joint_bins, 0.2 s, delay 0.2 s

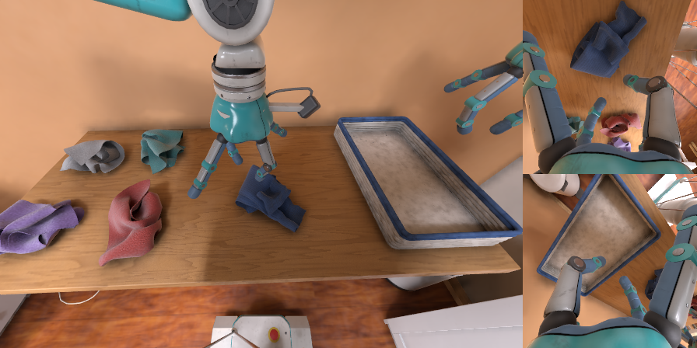R joints 50 73 -58 116 80 -82 -37, 392 -335 197, 1 1 -100, -1 100 1, 33, tips 0 -17 123, 98 0 107, 0 30 123, -98 0 107. L joints 74 22 -86 95 -106 78 -45, 381 27 129, 2 2 -100, -69 -72 -3, 36, tips 0 33 123, 98 0 107, 0 -17 123, -98 0 107. Torso joints 633. Base. Head 0 48. Camera 155 0 355, 67 0 -74, 0 -100 0

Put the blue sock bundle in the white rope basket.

128 128 128 128 128 128 128 67 128 128 128 128 128 128 128 128 128 128 128 128 127 142 130 136 134 125 111 74 128 128 128 128 128 128 128 128 128 128 128 128 128 128 128 128 128 128
